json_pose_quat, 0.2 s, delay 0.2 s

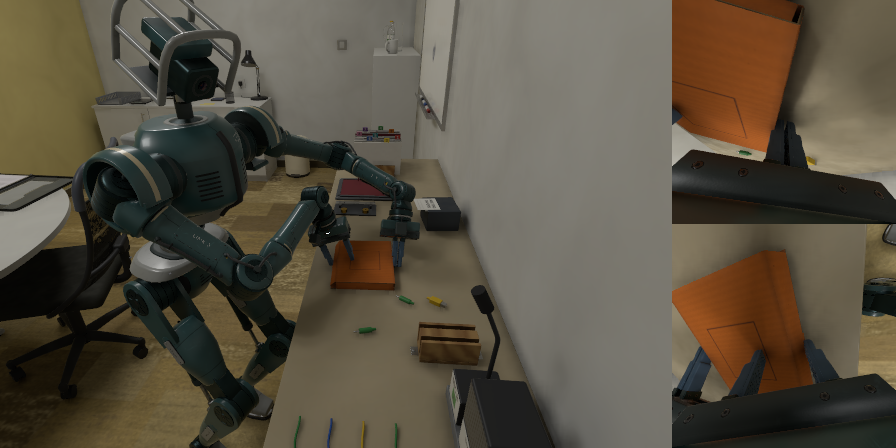R 351 175 809, 28 17 -95, -89 -32 -32, 54. L 504 234 798, 15 -56 -81, 93 35 -7, 3. Base. Camera 762 -697 1435, -39 79 -47, 90 43 -2
{"right": {"position": [0.351, 0.175, 0.809], "rotation": [0.152, -0.810, 0.563, -0.066], "gripper": 0.054}, "left": {"position": [0.504, 0.234, 0.798], "rotation": [0.229, 0.533, 0.789, -0.202], "gripper": 0.003}, "base": [0.000, 0.000, 0.000]}

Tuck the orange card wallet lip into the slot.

{"right": {"position": [0.358, 0.177, 0.807], "rotation": [0.165, -0.808, 0.560, -0.077]}, "left": {"position": [0.503, 0.233, 0.799], "rotation": [0.228, 0.534, 0.789, -0.204], "gripper": 0.007}}
